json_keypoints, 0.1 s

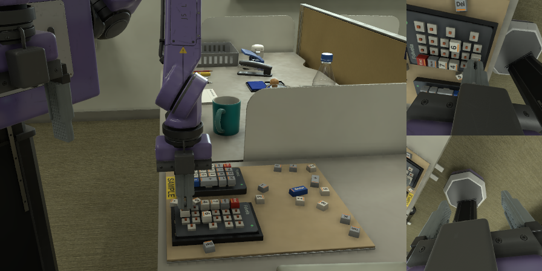R 387 -175 270, 0 0 -100, 0 -100 0, 94. L 401 101 55, 0 0 -100, -77 -64 0, 4. Base. Camera 794 -404 466, -52 75 -40, 82 57 -1
{"right": {"points": [387.0, -175.1, 389.7, 387.0, -117.9, 269.8, 387.1, -231.9, 269.6]}, "left": {"points": [401.1, 101.0, 174.6, 391.9, 93.8, 54.5, 410.4, 109.0, 54.6]}, "base": [0.0, 0.0, 0.000]}

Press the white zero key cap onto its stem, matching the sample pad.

{"right": {"points": [386.4, -174.8, 390.5, 386.4, -117.7, 270.6, 386.6, -231.7, 270.4]}, "left": {"points": [430.4, 123.9, 183.7, 413.0, 109.1, 63.7, 450.1, 136.1, 63.8]}, "base": [0.2, 0.0, 0.000]}
